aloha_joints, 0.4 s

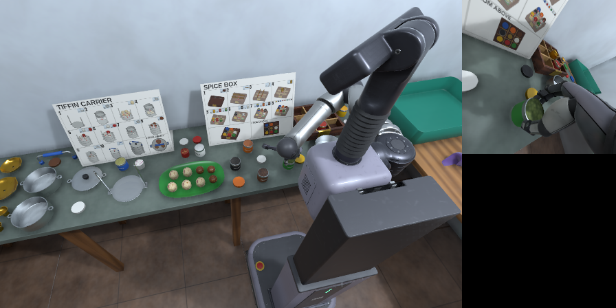R joints 94 11 64 130 -109 -105 171, 310 -7 84, 0 0 -100, 65 -76 0, 40, tips 13 12 104, 20 64 105, 5 65 106, -8 34 49. Torso joints 754. Base. Camera -264 340 916, 62 -11 -78, -20 -98 -2
[1.648, 0.191, 1.117, 2.267, -1.911, -1.826, 2.980, 0.49, 0.013, 0.012, 0.104, 0.020, 0.064, 0.105, 0.005, 0.065, 0.106, -0.008, 0.034, 0.049, 0.754, 0.000, 0.000, 0.000]

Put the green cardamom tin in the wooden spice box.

[1.927, 0.531, 1.001, 2.385, -1.922, -1.673, 2.707, 0.31, 0.013, 0.027, 0.102, 0.019, 0.057, 0.104, 0.005, 0.058, 0.104, -0.008, 0.035, 0.048, 0.755, 0.000, 0.000, 0.000]
